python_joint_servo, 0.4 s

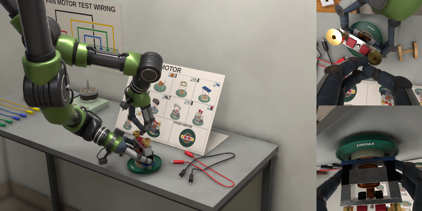R joints -47 1 56 -60 -87 11, 453 -102 48, 79 -17 -59, 21 98 0, 83, tips 0 -51 145, 12 49 145, -12 49 145. L joints -40 27 50 -22 -106 -37, 480 -70 119, 3 -8 -100, -23 97 -8, 0, tips 0 -3 137, 12 -9 145, -12 0 139. Torso joints 832. Base. Camera -393 -1325 855, 55 73 -39, 79 -61 -4
right.servo_j([-0.826, 0.017, 0.970, -1.042, -1.524, 0.196])
right.gripper.move(0.083)
right.move_thumb(0.000, -0.051, 0.145)
right.move_index(0.012, 0.049, 0.145)
right.move_middle(-0.012, 0.049, 0.145)
left.servo_j([-0.698, 0.477, 0.879, -0.379, -1.845, -0.649])
left.gripper.move(0.000)
left.move_thumb(0.000, -0.003, 0.137)
left.move_index(0.012, -0.009, 0.145)
left.move_middle(-0.012, 0.000, 0.139)
torso.move(0.832)
base.move(0.000, 0.000, 0.000)

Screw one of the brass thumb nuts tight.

right.servo_j([-0.814, 0.025, 0.957, -1.038, -1.517, 0.203])
right.gripper.move(0.068)
right.move_thumb(0.000, -0.020, 0.142)
right.move_index(0.012, 0.026, 0.144)
right.move_middle(-0.012, 0.024, 0.143)
left.servo_j([-0.696, 0.469, 0.888, -0.379, -1.854, -0.653])
left.gripper.move(0.016)
left.move_thumb(0.000, 0.024, 0.145)
left.move_index(0.012, -0.019, 0.146)
left.move_middle(-0.012, -0.024, 0.147)
